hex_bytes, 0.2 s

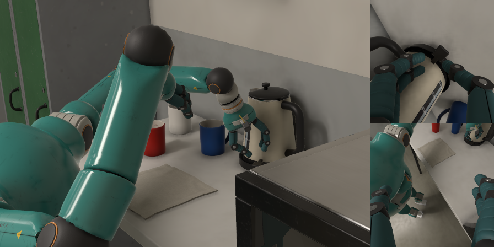R -86 348 1054, -10 64 76, 99 1 12, 126, tips 0 -75 146, 12 74 147, -12 74 147. L 164 653 1595, 41 90 18, -90 43 -11, 27, tips 0 25 146, 12 -19 147, -12 -19 147. Camera 743, -2 34 94, 100 5 0

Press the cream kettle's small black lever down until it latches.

80080080080080080000080080080080080080080080080081482C8ED800800800DDA8007D2800800824800800824800
